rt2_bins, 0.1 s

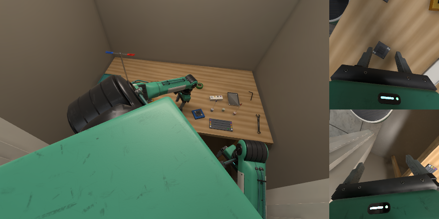R 419 66 1017, 0 0 -100, 0 100 0, 110. L 485 567 878, -27 5 -96, 18 98 0, 60. Camera 90 67 1683, 28 51 -81, 88 -48 0

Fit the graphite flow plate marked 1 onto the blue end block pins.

0 128 128 128 128 128 128 0 116 141 128 128 128 130 116
